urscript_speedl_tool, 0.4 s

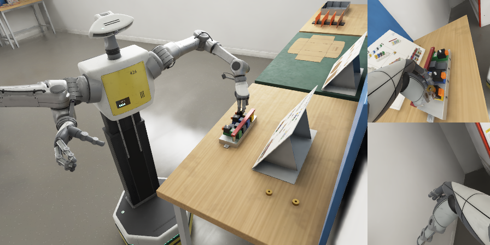R -352 508 620, 84 31 -44, -41 -17 -90, 104, tips 9 -10 133, 25 112 135, 7 113 135, -11 113 131. L 225 842 1283, 0 100 0, -7 0 100, 16, tips 16 -35 134, 27 -66 135, 6 -68 135, -11 -46 60. Base. Camera 935, -6 57 82, 99 11 0

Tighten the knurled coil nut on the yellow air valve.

speedl(in_tool([0.001, -0.001, 0.001, 0.00, 0.00, 0.00]), a=5) # right
rq_move(0) # right
set_thumb([0.000, 0.000, 0.000]) # right
set_index([0.000, 0.000, 0.000]) # right
set_middle([0.000, 0.000, 0.000]) # right
set_ring([0.000, 0.000, 0.000]) # right
speedl(in_tool([-0.004, -0.004, 0.002, -0.01, 0.01, 1.48]), a=5) # left
rq_move(253) # left
set_thumb([0.001, -0.005, -0.003]) # left
set_index([-0.001, 0.002, -0.001]) # left
set_middle([0.000, 0.000, 0.000]) # left
set_ring([0.000, 0.000, 0.000]) # left
set_base([0.000, 0.000, 0.000])
